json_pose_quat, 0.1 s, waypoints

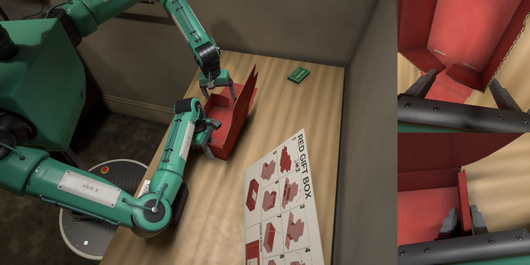R 577 -22 23, 35 -27 -90, -33 -93 15, 27. L 610 223 69, 20 -4 -98, -96 18 -21, 101. Base. Camera 618 -582 905, -9 59 -80, 100 3 -8
{"right": {"position": [0.577, -0.022, 0.023], "rotation": [0.107, 0.962, -0.151, 0.201], "gripper": 0.027}, "left": {"position": [0.610, 0.223, 0.069], "rotation": [0.067, -0.633, 0.767, -0.081], "gripper": 0.101}, "base": [0.000, 0.000, 0.000]}

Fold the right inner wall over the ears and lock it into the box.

{"right": {"position": [0.578, -0.021, 0.023], "rotation": [0.113, 0.959, -0.151, 0.211]}, "left": {"position": [0.611, 0.223, 0.068], "rotation": [0.068, -0.638, 0.763, -0.081]}, "base": [-0.001, 0.000, -0.001]}
